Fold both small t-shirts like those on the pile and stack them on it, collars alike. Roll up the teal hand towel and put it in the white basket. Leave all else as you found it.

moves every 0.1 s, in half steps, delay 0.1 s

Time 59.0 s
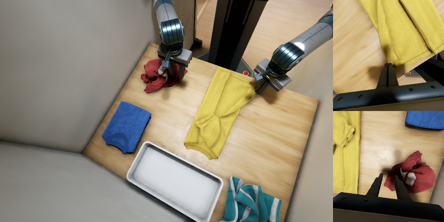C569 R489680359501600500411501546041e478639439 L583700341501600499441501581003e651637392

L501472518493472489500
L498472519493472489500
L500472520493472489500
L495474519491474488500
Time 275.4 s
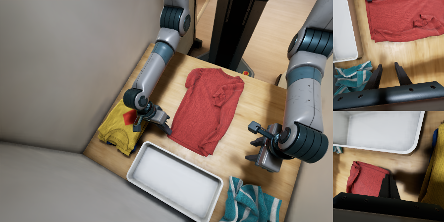C569 R477699294534590474418542538002e492629388 L555671269492600504546500589046e595622342

hold
L500498503
hold
R502494501500500503500
R502490501502500507500
R504484501505502509500
R508478499507502513500
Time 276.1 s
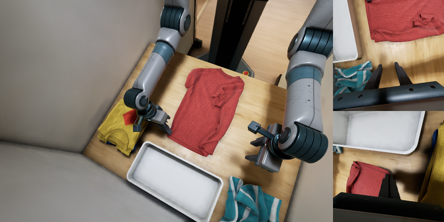C569 R477698294532591474417540539002e492629388 L555671269492600504546500589046e595622342

R512474497509502517500
R518472494510502520500
R521470489511502521500
R527472488512502524500
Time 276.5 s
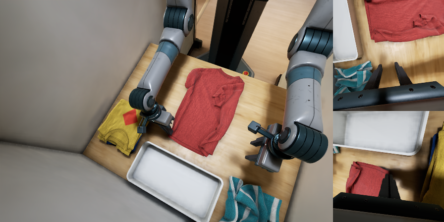C569 R479695293524595478414531541002e495629387 L555672269492600504546500589046e595622342

R532474485513502525500
R539480482513502525500
R540486481512504527500
R542492479513504528500
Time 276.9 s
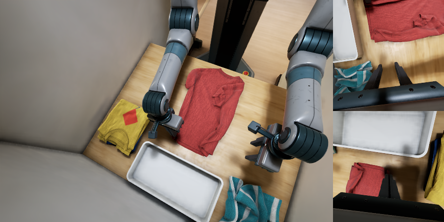C569 R484691291511598485412517544002e500627384 L555672269492600504546500589046e595622342

R542498479513504528500
R540504481512502527500
R536512483512502527500
R531516486510502526500
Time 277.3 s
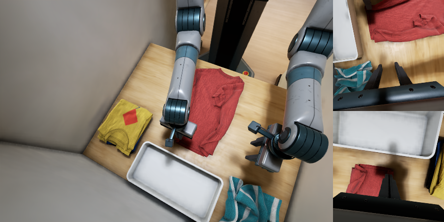C569 R490691288498600491411503546002e506624378 L555671269492600504546500589046e595622342

R526518490510502523500e511470460
R518520494510502520500e502472461
R511518496508502519500e498472463
R506520499508502516500
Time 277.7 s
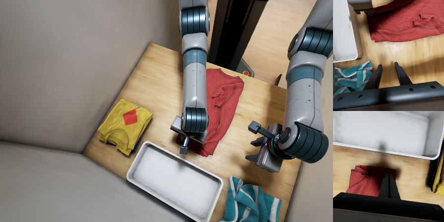C569 R494695285484599497413487547002e509620373 L555672269492600504546500589046e595622342

R504514501505500514500
R503508502504500508500
R500502503
hold
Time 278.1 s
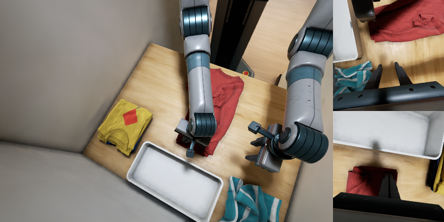C569 R495697285478597500414480547002e509617370 L555672269492600504546500589046e595622342

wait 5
R498498503
hold
hold
hold
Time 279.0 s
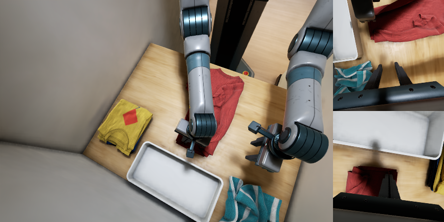C569 R495697285477597501414480547002e509617369 L555672269492600504546500589046e595622342

hold
hold
R500498503500500500510
R500498503500500500505
hold
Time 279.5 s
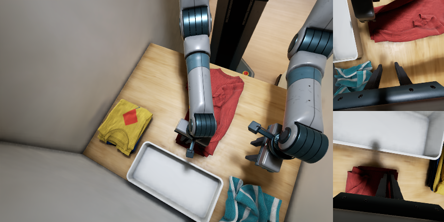C569 R495697285477597501414480547012e509617369 L555672269492600504546500589046e595622342

R503498502499500502507
R504500501499500502512
hold
R506500499
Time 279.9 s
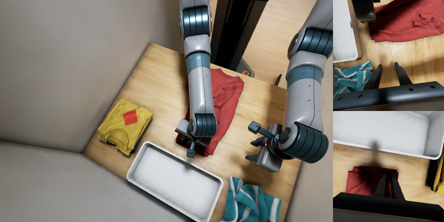C569 R495698285477597500414479547017e509617369 L555672269492600504546500589046e595622342

R507500498
R511498496497500500500e493494492
R514498495495498503500e492498497
R517498495493498502500e493502499
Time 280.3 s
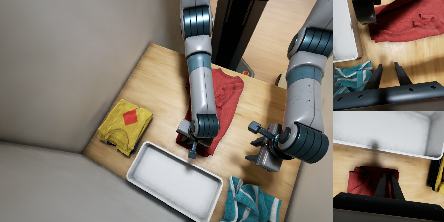C569 R496698284476597500414479547017e510616369 L555672269492600504546500589046e595622342

R517500495493498502500
R517496495
R517492495496498502500
R515484497
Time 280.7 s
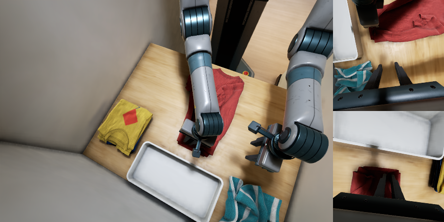C569 R499698283475597497414479547017e509617370 L555672269492600504546500589046e595622342

R514476501e498498499
R512468504e492502501
R511464509e488504503
R510462513e489506507
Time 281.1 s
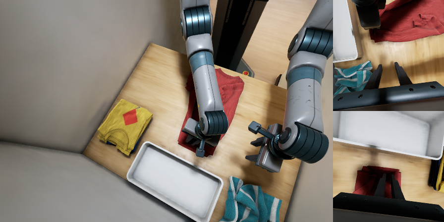C569 R501695283474597496414479546017e510617370 L555672269492600504546500589046e595622342

R510464520
R508466532500500497503
R504470546
R501470564501502496504
